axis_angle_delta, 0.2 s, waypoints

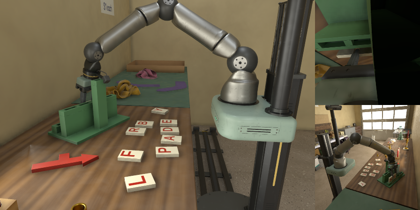R 673 53 86, 24 -11 -96, 42 91 0, 49. Base. Camera 275 971 374, 10 -95 -30, -99 -11 0

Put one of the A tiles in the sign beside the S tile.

position: 0.0 0.2 -0.2; rotation: 0.62 -0.10 -0.78 0.6; gripper: 5.5
base: 0.0 0.0 0.0
